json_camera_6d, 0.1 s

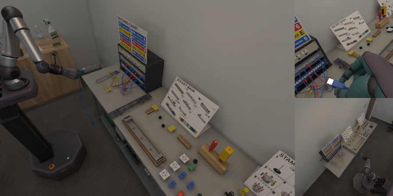R -474 -191 1140, 30 -10 95, 92 29 -26, 3, tips 17 33 125, 16 57 126, 7 45 64, -10 42 57, -22 42 52. Base. Camera 1842, 2 -71 -70
{"arm": {"position": [-0.474, -0.191, 1.140], "rotation": [0.248, -0.953, -0.177, 0.922, 0.288, -0.260], "gripper": 0.003, "thumb": [0.017, 0.033, 0.125], "index": [0.016, 0.057, 0.126], "middle": [0.007, 0.045, 0.064], "ring": [-0.010, 0.042, 0.057], "little": [-0.022, 0.042, 0.052]}, "base": [0.000, 0.000, 0.000]}

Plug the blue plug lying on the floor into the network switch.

{"arm": {"position": [-0.467, -0.231, 1.097], "rotation": [0.309, -0.921, -0.235, 0.854, 0.378, -0.356], "gripper": 0.000, "thumb": [0.018, 0.047, 0.121], "index": [0.019, 0.043, 0.121], "middle": [0.007, 0.045, 0.064], "ring": [-0.010, 0.043, 0.056], "little": [-0.022, 0.042, 0.052]}, "base": [0.000, 0.000, 0.000]}
